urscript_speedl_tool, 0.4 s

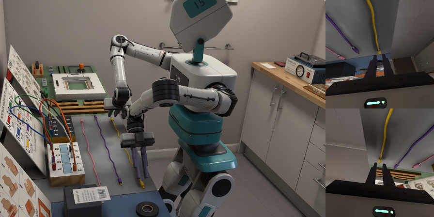R -181 799 1751, -22 71 67, -95 0 -32, 20. L -1 799 1213, 23 71 -67, 95 0 32, 20. Base. Camera 840, 4 39 92, 100 -10 0

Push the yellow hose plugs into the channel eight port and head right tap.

speedl(in_tool([0.037, -0.002, 0.040, 0.00, 0.00, 0.00]), a=5) # right
rq_move(215) # right
speedl(in_tool([0.039, 0.000, 0.041, 0.01, 0.00, -0.01]), a=5) # left
rq_move(216) # left
set_base([0.000, 0.000, 0.000])
